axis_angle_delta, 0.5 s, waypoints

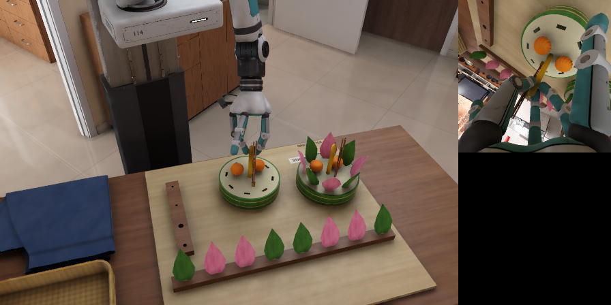R 538 103 152, 48 -26 -84, 52 86 3, 11, tips 0 -9 147, 106 -34 135, 9 12 148, -9 14 147, -107 -35 134. Base. Camera 1191 -288 818, -67 34 -67, 46 89 -1

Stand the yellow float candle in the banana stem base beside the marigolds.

position: 0.0 0.0 -1.2; gripper: 0.0; thumb: 0.0 0.4 -0.2; index: 0.3 -0.1 -0.3; middle: -0.1 -0.3 -0.1; ring: 0.1 -0.3 -0.2; little: -0.1 0.0 0.0
base: 0.0 0.0 0.0
